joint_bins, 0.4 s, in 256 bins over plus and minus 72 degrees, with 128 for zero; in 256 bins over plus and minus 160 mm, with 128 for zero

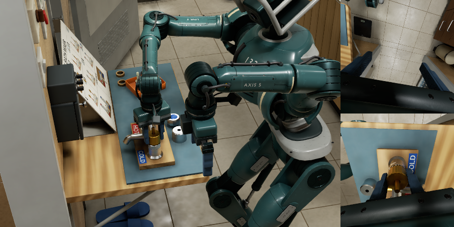R joints 96 12 -100 93 96 -81 156, 425 15 102, 0 0 -100, 97 24 0, 41. L joints -2 135 7 81 134 -99 -1, 371 467 395, 0 0 -100, 0 100 0, 110. Torso joints 347. Base. Camera 601 1456 1263, -13 -80 -59, -98 19 -4

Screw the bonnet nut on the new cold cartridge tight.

128 129 128 129 127 129 137 122 128 128 128 128 128 128 128 255 128 128 128 128
